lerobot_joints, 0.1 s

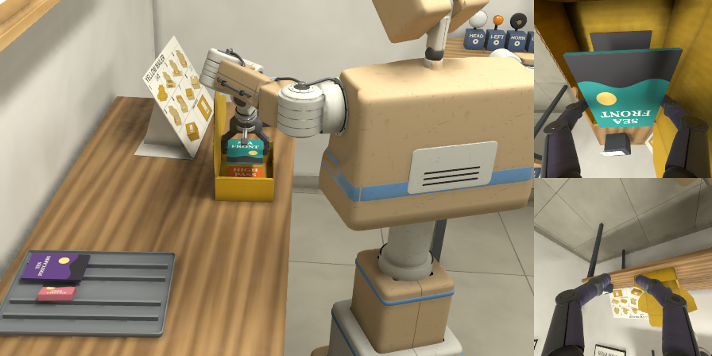R joints 79 64 -84 139 -55 -28 25, 378 -210 205, 50 40 -77, -63 78 0, 36, tips 0 -26 146, 0 26 147. L joints 91 25 -115 67 -48 -2 30, 570 246 104, 36 -11 -93, 28 96 0, 100, tips 0 61 146, 0 -55 147. Torso joints 558. Base. Camera -1209 725 1048, 83 -26 -49, -28 -96 3
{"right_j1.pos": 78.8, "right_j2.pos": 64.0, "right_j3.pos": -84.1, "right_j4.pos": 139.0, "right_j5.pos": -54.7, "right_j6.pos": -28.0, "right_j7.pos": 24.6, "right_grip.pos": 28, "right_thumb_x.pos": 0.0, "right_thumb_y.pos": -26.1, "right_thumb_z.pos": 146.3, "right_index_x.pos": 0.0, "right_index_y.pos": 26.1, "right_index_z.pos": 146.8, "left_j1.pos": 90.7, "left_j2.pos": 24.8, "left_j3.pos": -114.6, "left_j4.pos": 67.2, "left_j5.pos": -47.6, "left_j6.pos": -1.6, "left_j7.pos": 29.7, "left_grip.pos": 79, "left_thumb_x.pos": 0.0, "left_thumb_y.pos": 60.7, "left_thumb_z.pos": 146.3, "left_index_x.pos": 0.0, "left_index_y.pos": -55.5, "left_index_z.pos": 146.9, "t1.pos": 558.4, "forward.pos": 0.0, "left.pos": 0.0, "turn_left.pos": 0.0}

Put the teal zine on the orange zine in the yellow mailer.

{"right_j1.pos": 78.8, "right_j2.pos": 64.0, "right_j3.pos": -84.1, "right_j4.pos": 139.0, "right_j5.pos": -54.7, "right_j6.pos": -28.0, "right_j7.pos": 24.6, "right_grip.pos": 29, "right_thumb_x.pos": 0.0, "right_thumb_y.pos": -26.3, "right_thumb_z.pos": 146.3, "right_index_x.pos": 0.0, "right_index_y.pos": 26.4, "right_index_z.pos": 146.9, "left_j1.pos": 89.4, "left_j2.pos": 24.5, "left_j3.pos": -114.7, "left_j4.pos": 66.4, "left_j5.pos": -46.6, "left_j6.pos": -1.9, "left_j7.pos": 29.2, "left_grip.pos": 67, "left_thumb_x.pos": 0.0, "left_thumb_y.pos": 47.5, "left_thumb_z.pos": 147.0, "left_index_x.pos": 0.0, "left_index_y.pos": -36.6, "left_index_z.pos": 147.1, "t1.pos": 558.4, "forward.pos": -0.1, "left.pos": 0.2, "turn_left.pos": 0.0}
